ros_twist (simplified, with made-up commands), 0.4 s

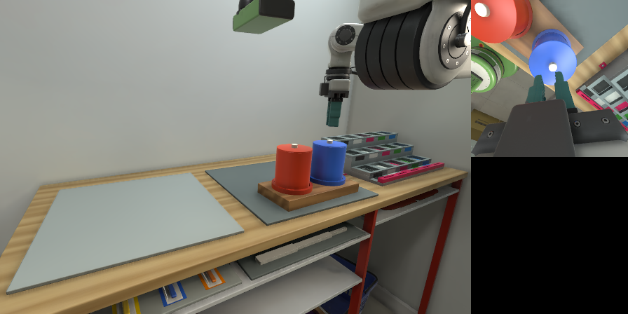R 660 -179 227, 0 0 -100, 87 -50 0, 20. Base. Camera 65 364 316, 90 -34 -26, -35 -94 2

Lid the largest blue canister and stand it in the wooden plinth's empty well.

twist: {linear: {x: -0.041, y: 0.022, z: 0.136}, angular: {x: -0.01, y: 0.01, z: 0.00}}
gripper: {position: 0.078}
cmd_vel: {linear: {x: 0.000, y: 0.000}, angular: {z: 0.000}}
